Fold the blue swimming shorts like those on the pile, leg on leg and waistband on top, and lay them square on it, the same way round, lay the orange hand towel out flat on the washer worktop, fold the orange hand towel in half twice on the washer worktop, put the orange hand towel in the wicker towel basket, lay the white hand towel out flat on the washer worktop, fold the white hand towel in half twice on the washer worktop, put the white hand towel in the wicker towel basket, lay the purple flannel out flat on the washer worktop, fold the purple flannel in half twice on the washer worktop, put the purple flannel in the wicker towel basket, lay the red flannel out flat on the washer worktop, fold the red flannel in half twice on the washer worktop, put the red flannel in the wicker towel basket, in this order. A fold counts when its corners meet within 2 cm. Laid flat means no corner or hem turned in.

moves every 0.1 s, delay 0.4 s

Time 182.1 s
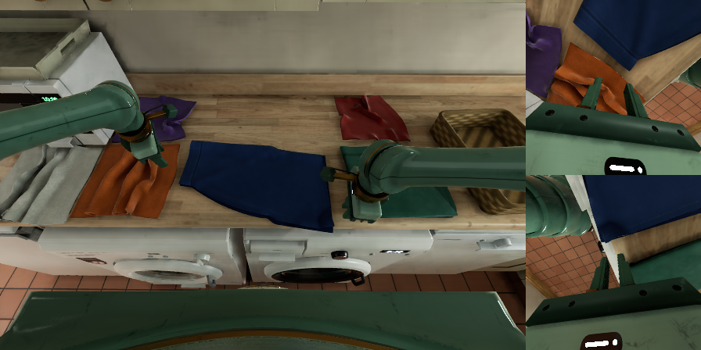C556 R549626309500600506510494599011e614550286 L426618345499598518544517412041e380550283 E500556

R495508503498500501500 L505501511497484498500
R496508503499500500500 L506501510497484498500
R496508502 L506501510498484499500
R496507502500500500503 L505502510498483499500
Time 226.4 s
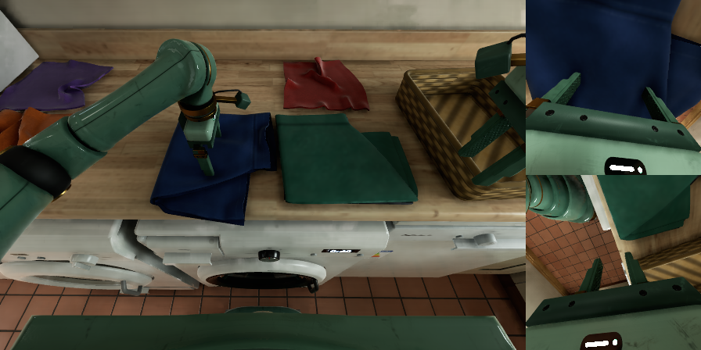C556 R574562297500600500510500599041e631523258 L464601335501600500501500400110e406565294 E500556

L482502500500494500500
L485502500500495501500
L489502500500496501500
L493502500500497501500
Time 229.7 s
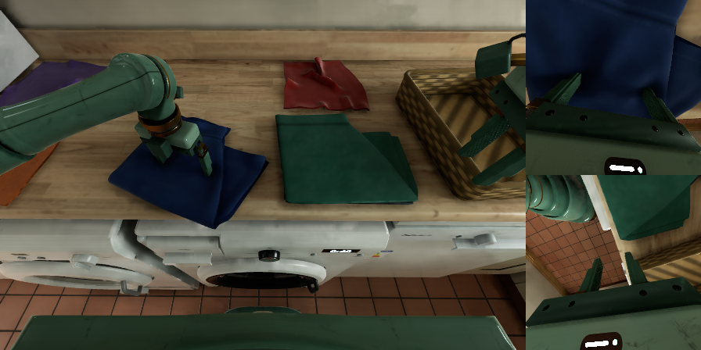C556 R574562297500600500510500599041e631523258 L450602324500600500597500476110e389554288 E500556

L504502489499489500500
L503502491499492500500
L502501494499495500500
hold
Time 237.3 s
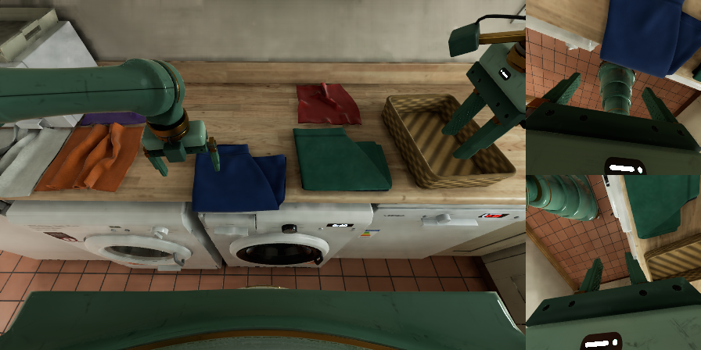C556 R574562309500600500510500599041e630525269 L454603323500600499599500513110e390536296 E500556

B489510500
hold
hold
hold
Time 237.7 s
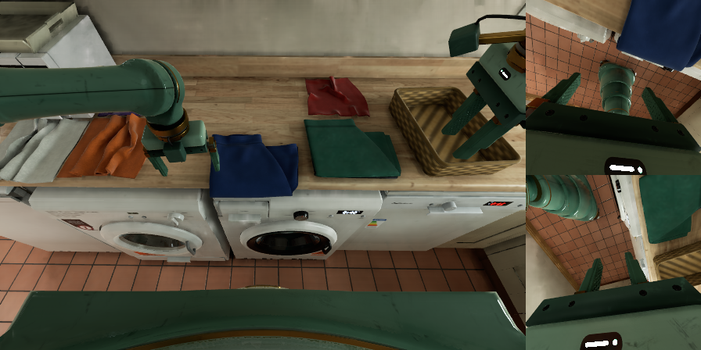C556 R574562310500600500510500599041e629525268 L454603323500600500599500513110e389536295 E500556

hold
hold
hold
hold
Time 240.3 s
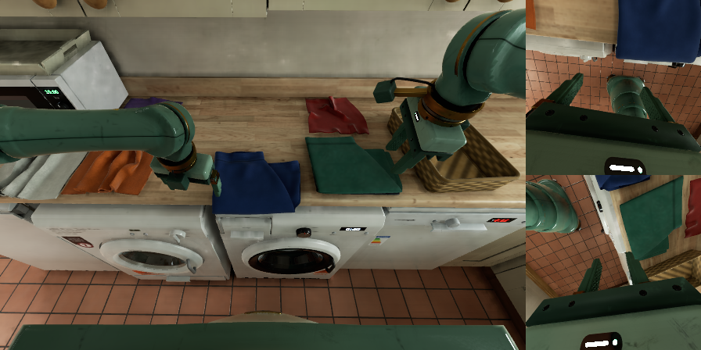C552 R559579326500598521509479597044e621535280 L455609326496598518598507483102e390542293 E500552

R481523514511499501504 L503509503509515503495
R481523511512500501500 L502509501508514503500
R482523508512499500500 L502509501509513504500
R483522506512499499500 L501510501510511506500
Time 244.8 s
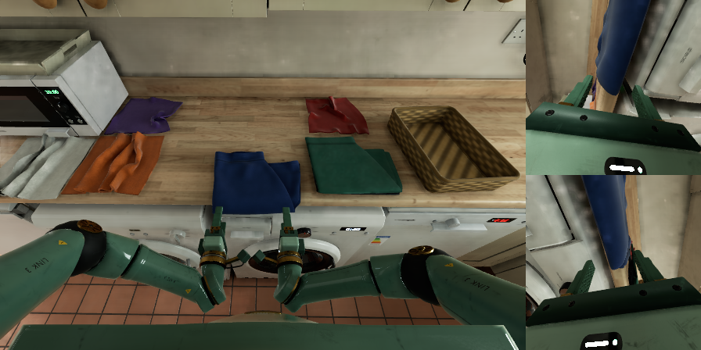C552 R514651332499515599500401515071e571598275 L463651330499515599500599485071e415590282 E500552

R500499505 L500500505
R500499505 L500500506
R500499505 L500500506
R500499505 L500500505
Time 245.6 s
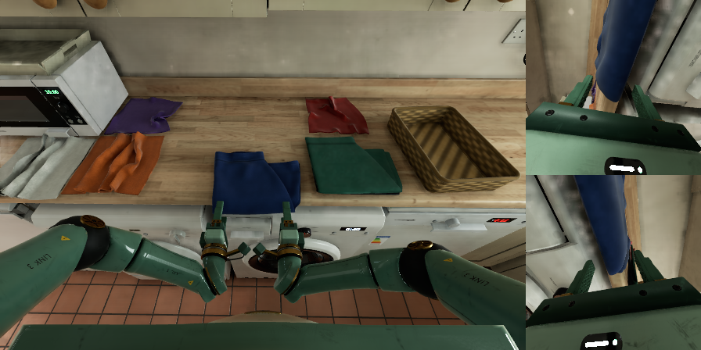C552 R515651337499515599500401515071e570597278 L463651336499515599500599485071e417588284 E500552

R501499505 L500500506
R501499505 L500499506e499500499
R500499505 L500499505e498501498
R500499504 L499500505e499501499
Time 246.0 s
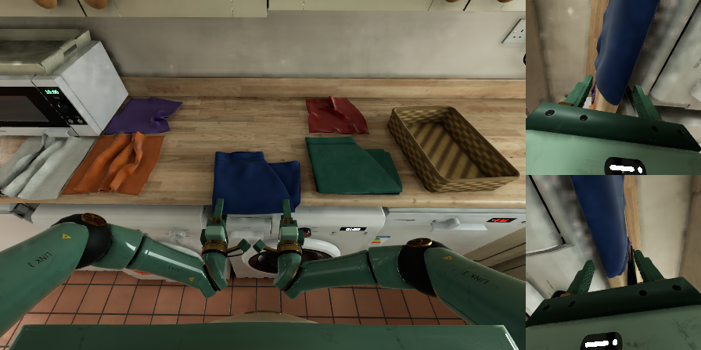C552 R515651339499515599500401515071e570596279 L463652338499515599500599485071e417588285 E500552

R500499504 L499501505
R500499504 L500500505
R500499503
hold
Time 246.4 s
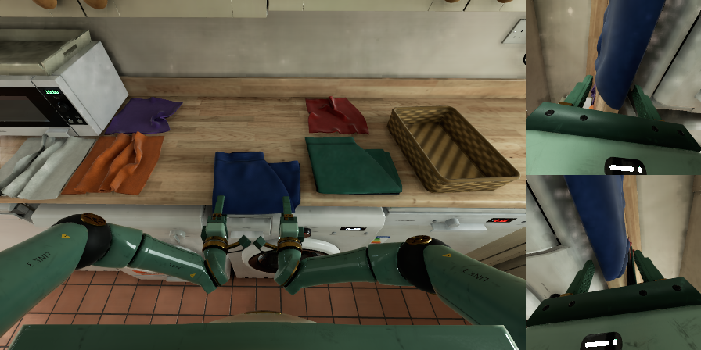C552 R515650341499515599500401515071e569596280 L463652341499515599500599485071e417588284 E500552

hold
hold
R500499500500500500494 L500498500500500500494
R500498500500500500489 L500497500500500500489
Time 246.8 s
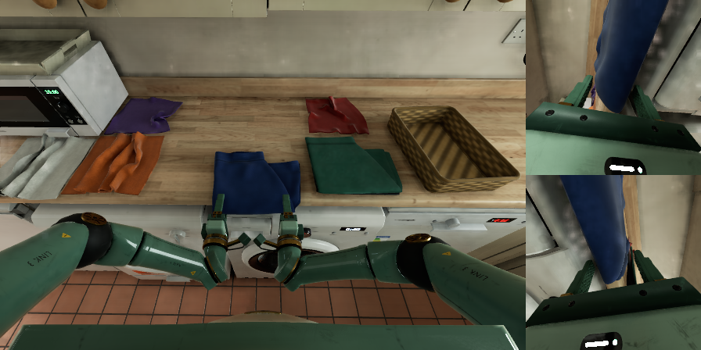C552 R515650343499515599500401515071e569595280 L463652342499515599500599485071e418588285 E500552

R500497500 L500497500
R500497500500500500495 L500497501500500500495
R500497500 L500497501
R500497500500500500495 L500496500500500500495
R500497500 L500496500
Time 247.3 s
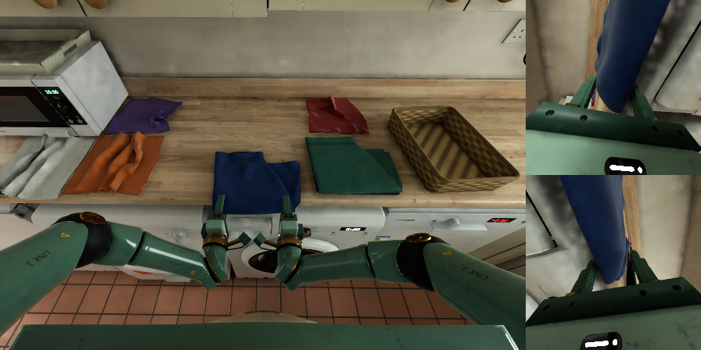C552 R515650343499515599500401515060e569595280 L463651342499515599500599485060e417587285 E500552

R500497500500500500491 L499497500500500500491
R500497500 L499497500
R500497500501500500479 L500497500500500500490
R500497500 L500497500500500500490
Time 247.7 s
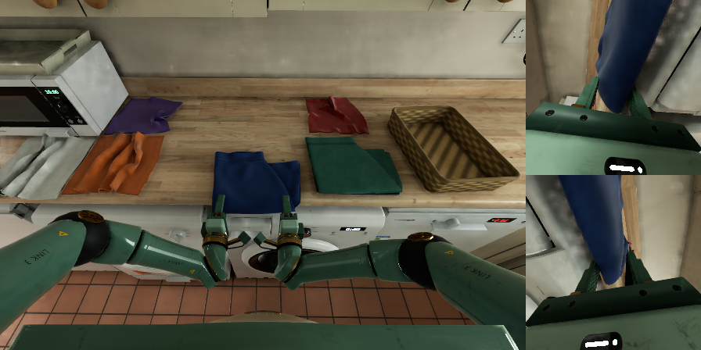C552 R515649343499515599500401515050e570595281 L463650342499515599500599485050e416587285 E500552

R500497500500500500490 L500497499500500500490
Re500497504 L500498499500500500490
R500500499500500500493 L500500500500500500490
R500502499500500500493 L500502499501500500490
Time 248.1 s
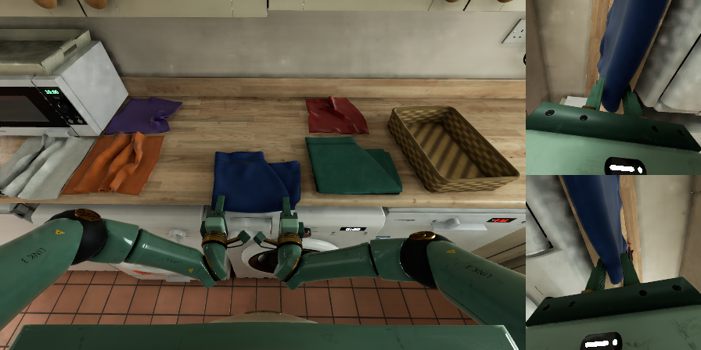C552 R515648343499515599500401515020e571595281 L463649342499515599500599485032e415586286 E500552

R501503499500500500494 L500503498501500500494
R500502499500500500494 L500502499500500500494
R500501499500500500494 L500501500500500500495
L500500500500500500495
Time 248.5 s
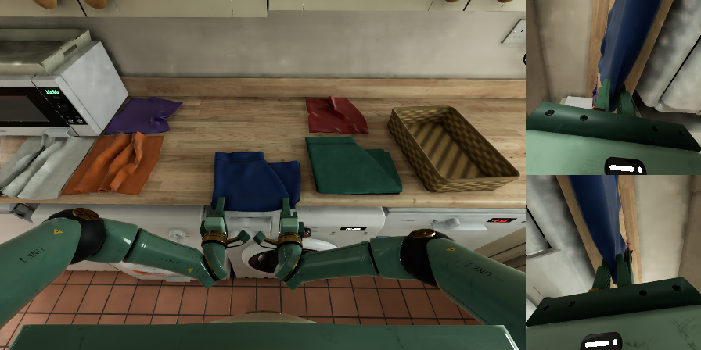C552 R515647343499515599500401515012e570594281 L463648342499515599500599485013e415586285 E500552

hold
hold
hold
hold
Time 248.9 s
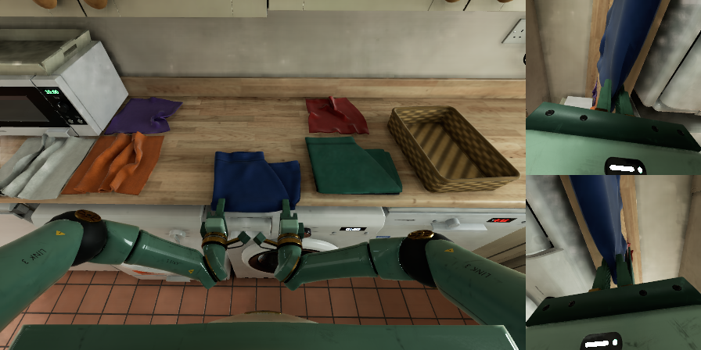C552 R515648342499515599500401515011e570594281 L463649342499515599501599485009e416587285 E500552

hold
R500491501497500500500 L500491500497500500500
R500482502494500500500 L500482501494500500500
R501475504491500500500 L501474504491500500500e484474515
R500471506490500500500 L501470506490500500500e484470517
R500468510491501500500 L500468509490500500500
R500468512492501500500e512480514 L500468512491500500500
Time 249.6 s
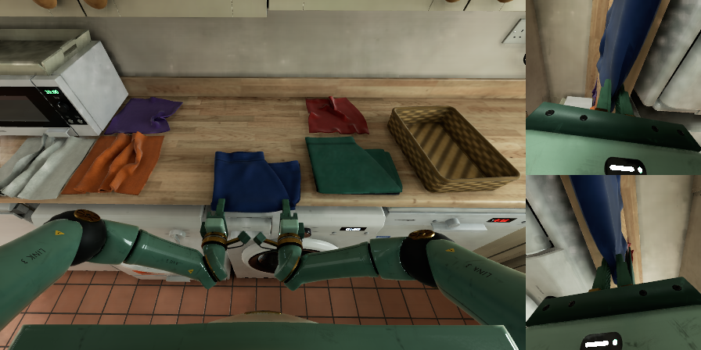C552 R515646343499518598500402518011e573592283 L463647342499518598500598482009e413583287 E500552

R501469515492500500500e510478515 L500468515492500500500
R501470517492500500500e509478515 L500469517492500500500
R501470518492500500500e507478514 L500470518492500500500
R500470519492500500500e505478513 L500470518492500500500
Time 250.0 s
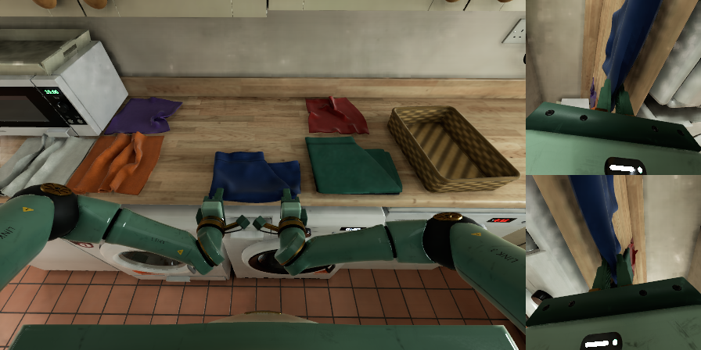C552 R515633346499532595500405532011e580584289 L463634345499532595501595468009e406571293 E500552

R500471519493501500500e503478513 L500471519493500500500
R500472520494501500500 L500472519494500500500
R500472521494500501500 L500472520495500500500
R501472522494500501500 L500472522494500500500
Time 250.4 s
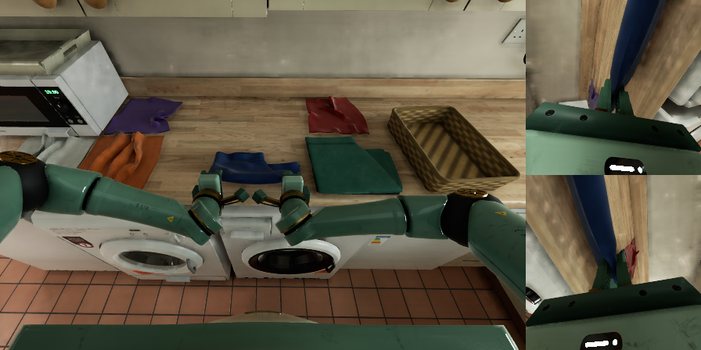C552 R515620353499543590499410543011e583575295 L463622352499543590501590457009e402557297 E500552

R501473522495500500500 L500472522494500500500e503472506
R500473523495500500500 L500472522494500500500e503471505
R500473523494500500500 L500473522494500500500e504474504
R500473523494500500500 L500473523494500500500e504476503
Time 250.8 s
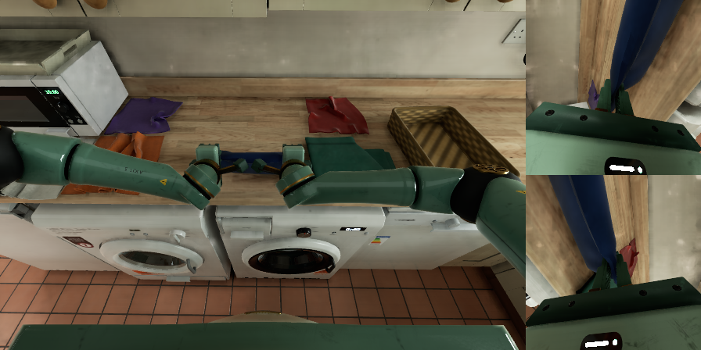C552 R515609362499552586500414552011e584566300 L463610361499551586501586449009e401546300 E500552

R501473523496500500500 L500473523495500500500e506478503
R501472523497500500500 L500473522496500500500
R500473522497500500500 L500473522497500500500
R500474522497500500500 L500474522497500500500
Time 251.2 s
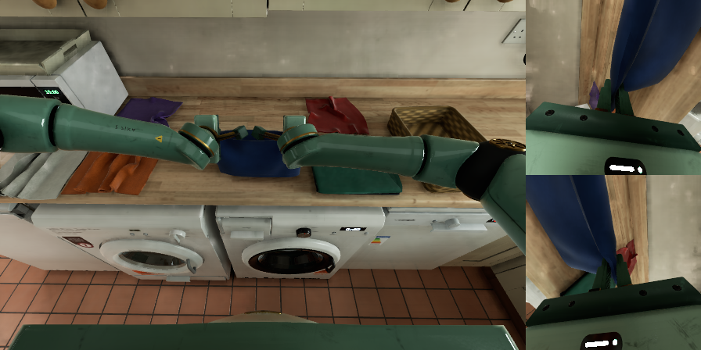C552 R514597372499559581499419559011e582556304 L463598371499559581501581441009e403535302 E500552

R500476520497500500500 L500476520497500500500
R501480517 L500479517
R501484512499500500500 L500484512499500500500
R500489508 L500488508499500500500
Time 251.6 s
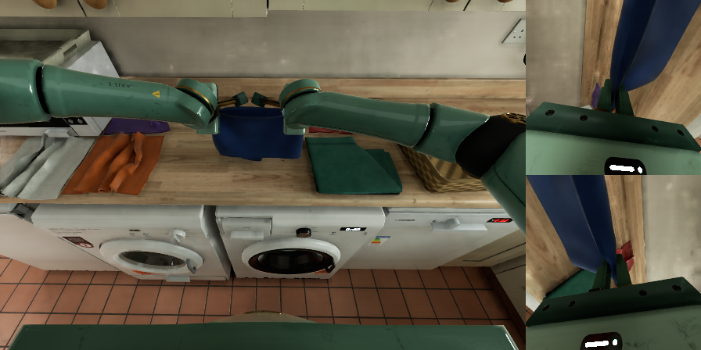C552 R514588381499563578499422563011e579550306 L463589380499563578501578437009e405529303 E500552

R500493504 L500494504
hold
L500499499
hold
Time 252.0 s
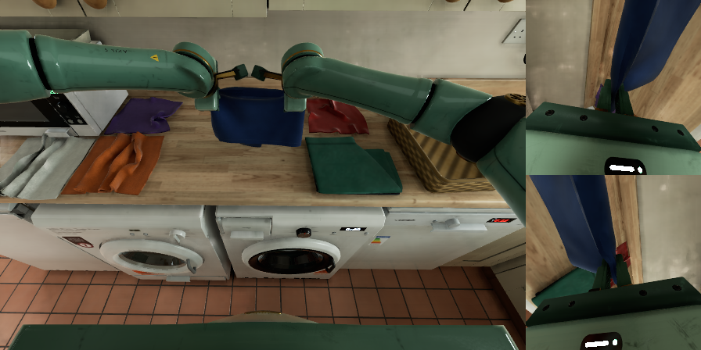C552 R514579389499566575499425566011e575544309 L462580388499566575501575434009e409524304 E500552

hold
hold
hold
hold
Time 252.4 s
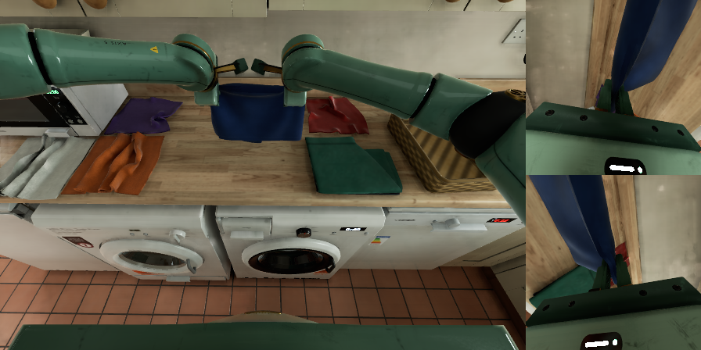C552 R514578390499566575499425566011e574544309 L463579389499566575501575434009e409524304 E500552

hold
hold
hold
hold
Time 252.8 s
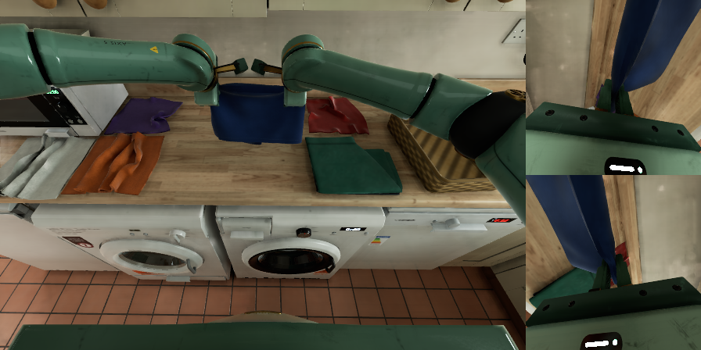C552 R514578390499566575499425566011e574544309 L463579389499566575501575434009e409524304 E500552

hold
hold
hold
hold
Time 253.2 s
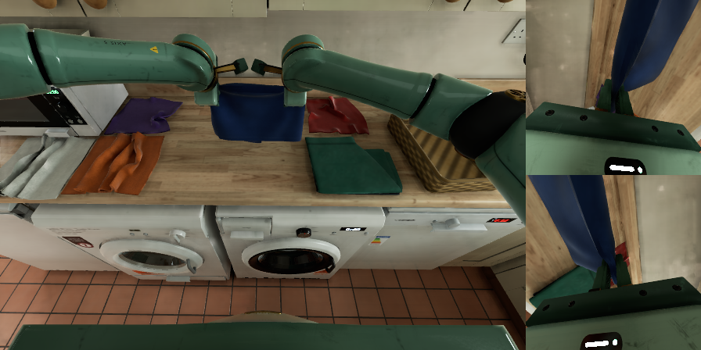C552 R514578390499566575499425566011e574544309 L463579389499566575501575434009e409524304 E500552

hold
hold
hold
hold
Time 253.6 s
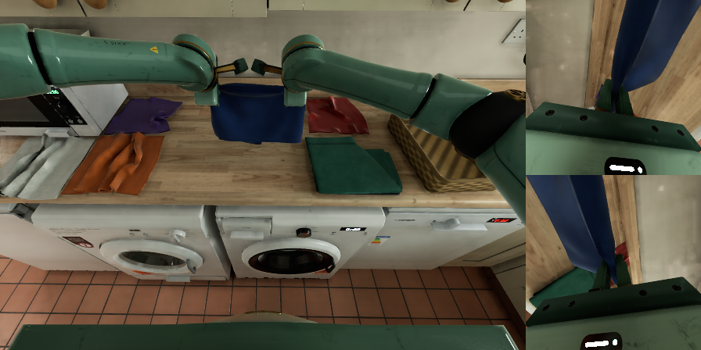C552 R514578390499566575499425566011e574544309 L463579389499566575501575434009e409524304 E500552

B500496500
B502488500
B504478500
B506469500
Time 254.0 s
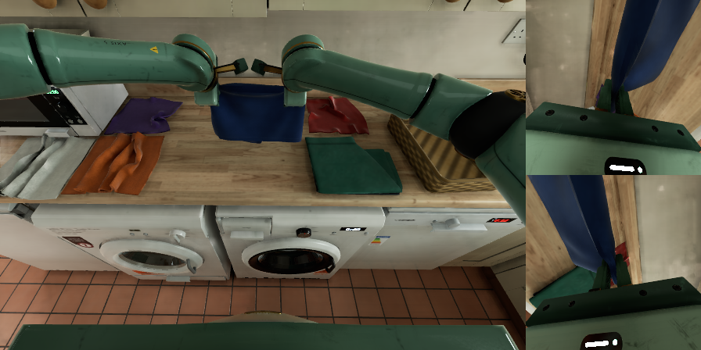C552 R514578390499566575499425566011e574544309 L463579389499566575501575434009e409524304 E500552

B507460500
B509452499
B510445499
B511440500
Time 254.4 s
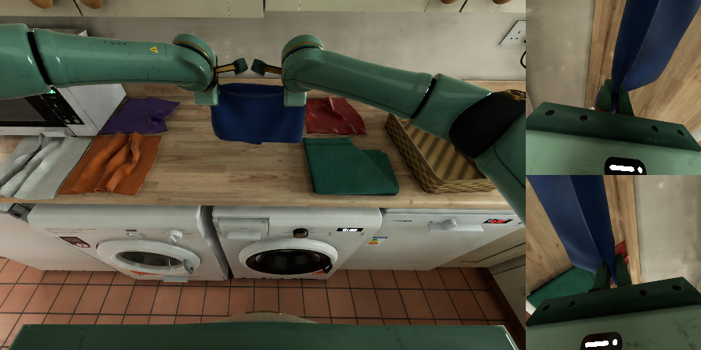C552 R514578390499566575499425566011e577544309 L463579389499566575501575434009e412524304 E500552

B511437500
B511436499
B512437499
R500499499 B512439500
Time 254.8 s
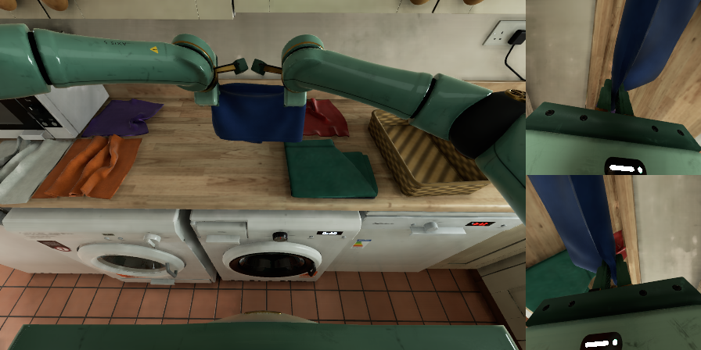C552 R514578390499566575499425566011e575544309 L463579389499566575501575434009e409524304 E500552

B510442500
B509447500
B508454500
B507463499
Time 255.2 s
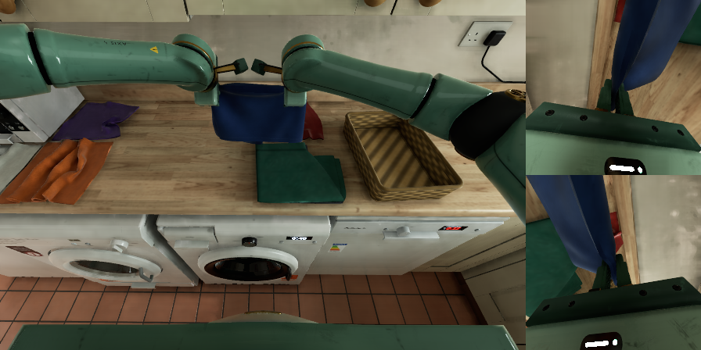C552 R514578390499566575499425566011e574544309 L462579389499566575501575434009e409524304 E500552

B505472499
B503482500
B502492500
hold
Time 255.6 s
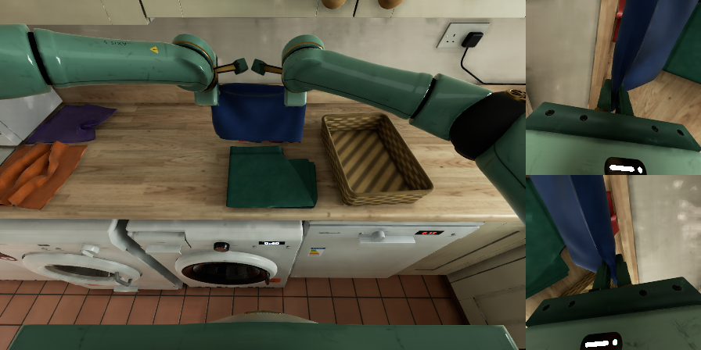C552 R514578390499566575499425566011e575544309 L462579389499566575501575434009e410524304 E500552

hold
hold
hold
R501499499
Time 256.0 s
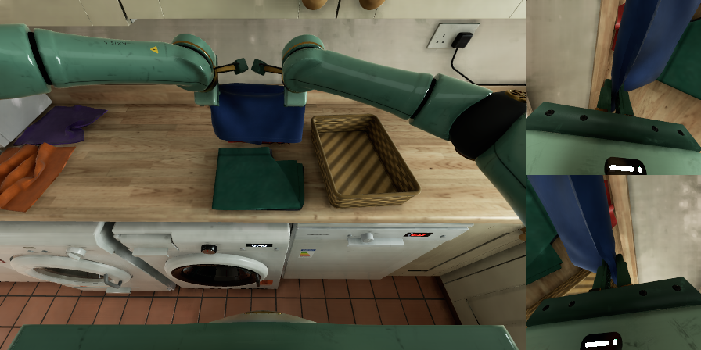C552 R514578390499566575499425566011e574544309 L462579389499566575501575434009e408524304 E500552

hold
hold
hold
hold
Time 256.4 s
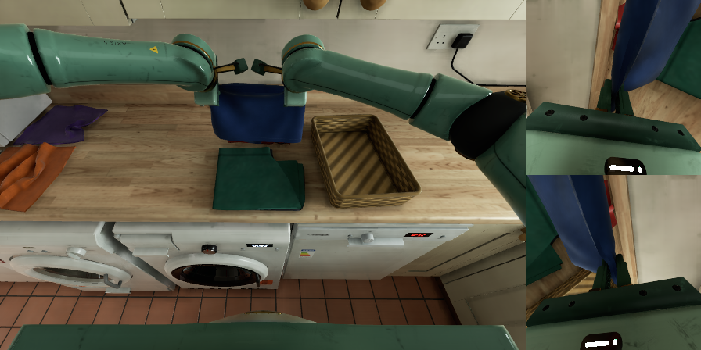C552 R514578390499566575499425566011e574544309 L462579389499566575501575434009e409524304 E500552

hold
hold
hold
hold
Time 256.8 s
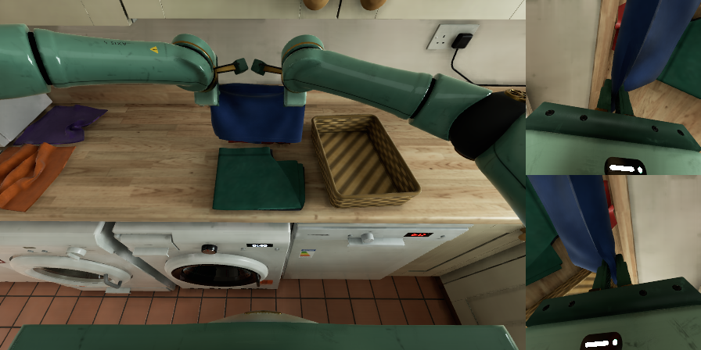C552 R514578390499566575499425566011e575544309 L463579389499566575501575434009e409524304 E500552

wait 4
R503500509 L502499509
R506500520501500500500 L505500519501500500500
R507502525502500500500 L507503524502500500500
R508505524503500500500 L507505523502500500500
R505508514 L505507514
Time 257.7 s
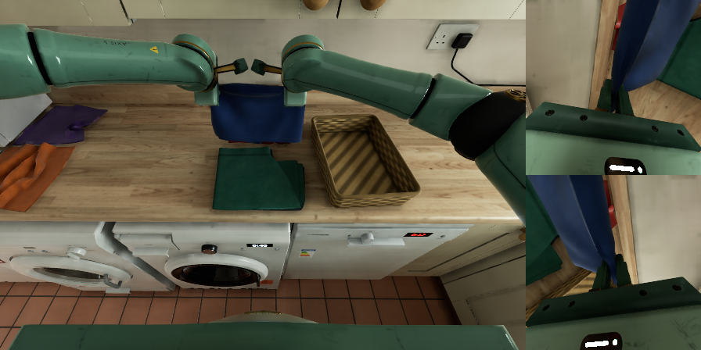C552 R514578390499566575499425566011e574544309 L463579390499566575501575434009e410524304 E500552

R502511503 L502511503502500500500
R501518495 L500518494
R501524490501500500500 L499524489
R500525486 L499525486
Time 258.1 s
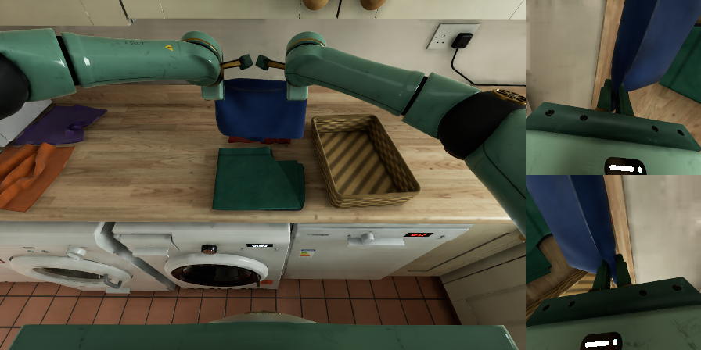C552 R517579399499565576499424565011e570545309 L465580398499565576501576435009e416527306 E500552

R500522484501500500500 L500522485
R500519482501500500500 L500519482501500500500e493507498
R501518480502500500500 L500518480502500500500e493507498
R500518480502500500500 L499518479
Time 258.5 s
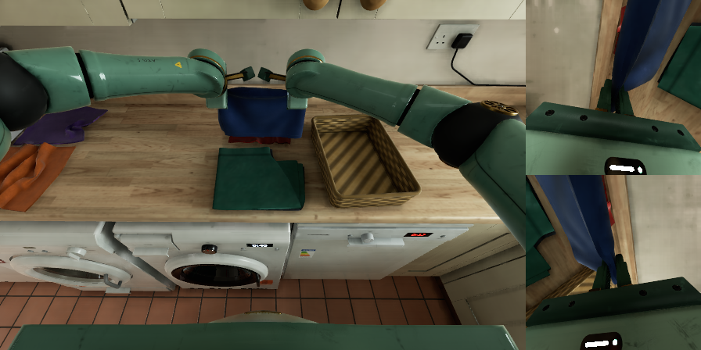C552 R517589398499564577499423564011e572551308 L465590397499564577501577436009e416533307 E500552

R500518480502500500500 L500518480502500500500
R500518480502500500500 L500517481503500500500
R500517480503500500500 L500518480503500500500
R500517480503500500500e508511493 L500517479502500500500
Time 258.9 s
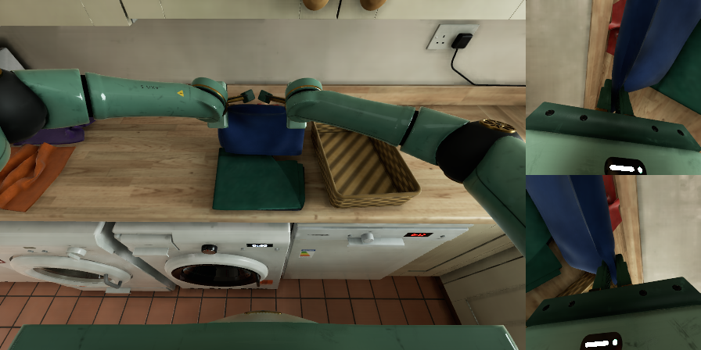C552 R517596392499562578499422562011e575555306 L466597391499562578501578438009e414536306 E500552

R500516480503500500500 L499516480502500500500
R501514482503500500500 L499514482503500500500
R500512484 L500511484
R500508487502500500500 L500509487501499500500
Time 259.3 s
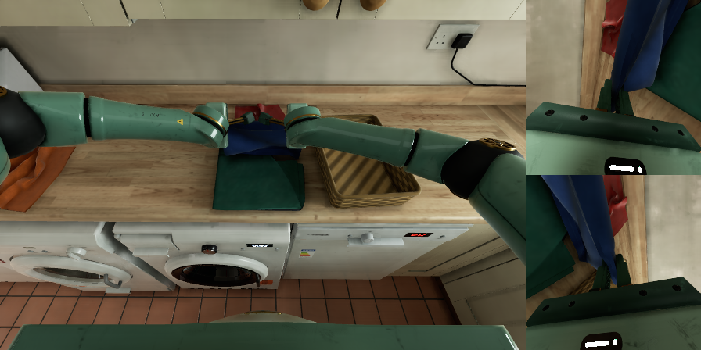C552 R517605382498559581499419559011e580562302 L466606381499559581501581441009e409543304 E500552

R501506491 L499506491501499500500
R500503495 L500503495
hold
hold
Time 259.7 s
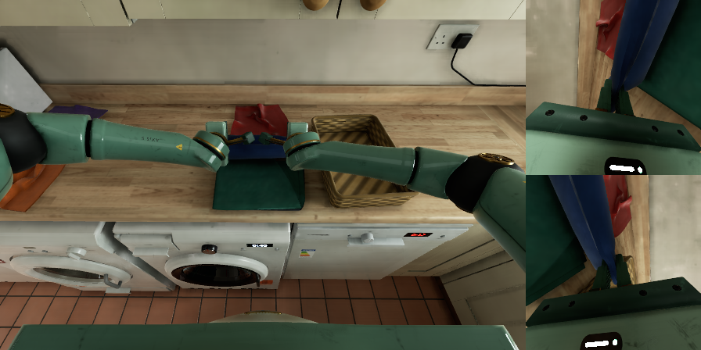C552 R518611375498557582499417557011e582567300 L466612374499556583501583444009e408548303 E500552

hold
hold
hold
hold
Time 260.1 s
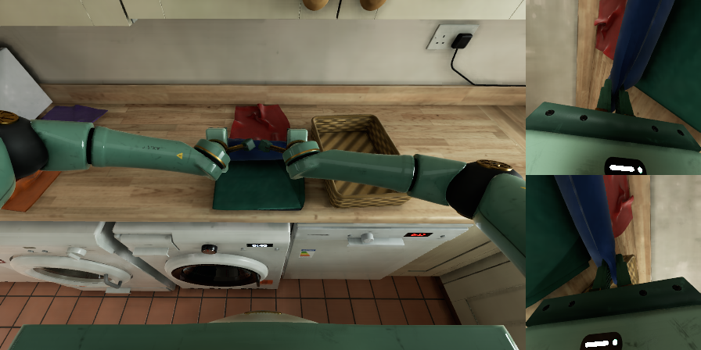C552 R518612373498556583499417556011e583568299 L466613372498556583501583444009e407549302 E500552

R501500495501500500500 L500500495501500500500e499498500
R501501490502500500500 L500501490502500500500
R500502485503500500500 L499502485502500500500
R500503482503500500500 L499503482503500500500
R500505481503500500500 L500504482503500501500
R500505483503500499500 L500505482503500500500
R500506483503500499500e503507495 L500506483503500500500
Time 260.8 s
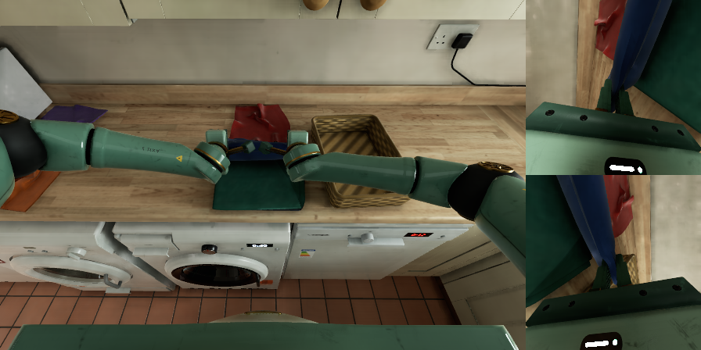C552 R518613370498554584499416554011e584569298 L466614370499554584501584446009e406550302 E500552

R500506483503501500500e503507495 L499506483503500500500
R500507483504501500500 L500507483504500500500
R500507484504500500500 L500508484505500500500
R501509484504500500500 L500510484504500500500e501512496
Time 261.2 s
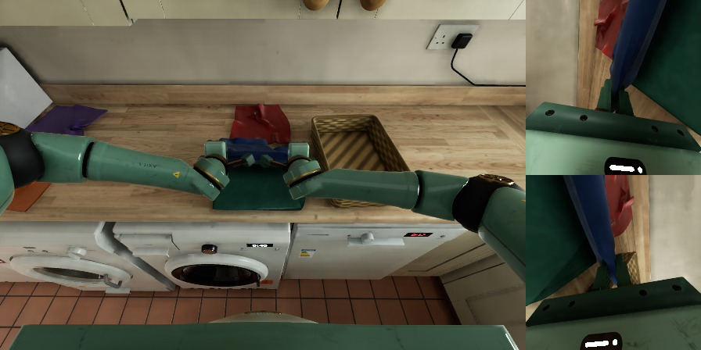C552 R518615363498551586499414551011e586573295 L466616362499551586501586449009e404554300 E500552

R501509485504500500500 L500510485504500500500
R500510487504500500500 L500509487504500500500
R500508489503500500500 L500508489503500500500
R500506492503500500500 L500506492502500500500
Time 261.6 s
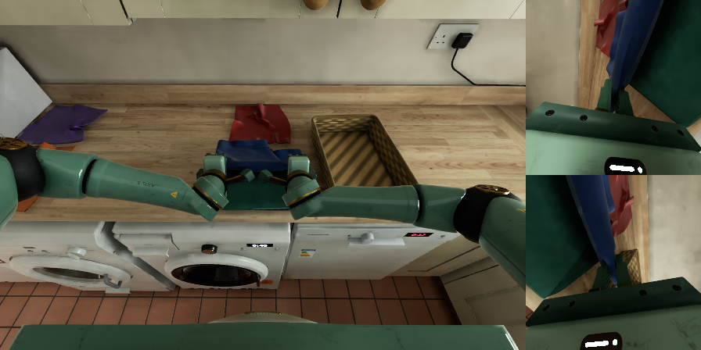C552 R518618356498546589499411546011e587577292 L466619355499546589501589454009e404559298 E500552

R501505494 L500504494502500501500
L500502497
hold
hold
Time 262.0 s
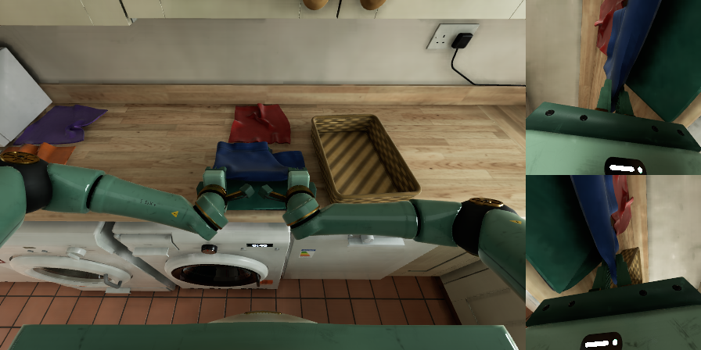C552 R518622351498542591500409542011e587581289 L466623350499542591501591458009e404564296 E500552

hold
R500499499
R500500498501500500500 L499500499
R500503496502500500500 L499503497501500500500
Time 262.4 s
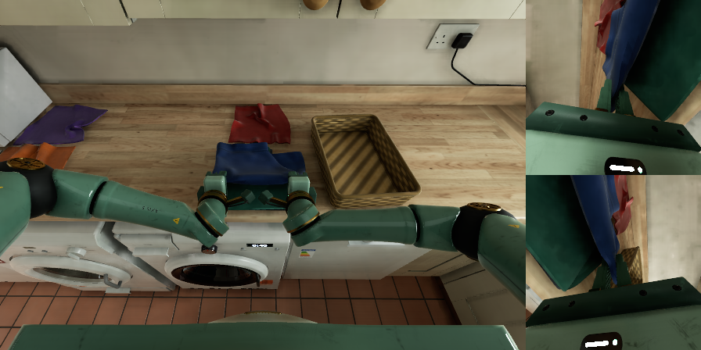C552 R518623350498541591500409541011e587581288 L466624349498541591500591459009e405565295 E500552

R500506494502500500500 L499506494503500500500
R500509492503500500500 L500509492504500500500
R500511492504500500500 L500511491504500500500
R500512492505500500500 L500511491504500500500
R500512492504500500500 L500512492505500500500e506511496
